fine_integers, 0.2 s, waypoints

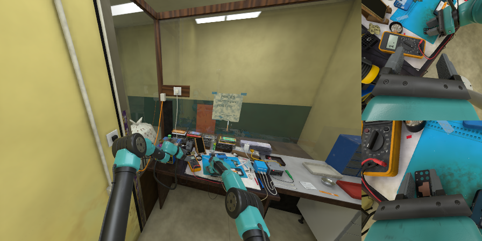R 892 159 25, 50 57 -65, 76 -66 0, 36. L 797 329 165, 55 -61 -57, -75 -67 -1, 76. Camera 54 39 780, 84 39 -37, 42 -91 0
89243,15904,2533,-23438,-10725,-10827,3614,79664,32932,16470,22760,-10251,11910,7611

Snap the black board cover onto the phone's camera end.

89243,15903,3133,-23441,-10729,-10833,2971,79660,32952,16472,22800,-10188,11937,7612
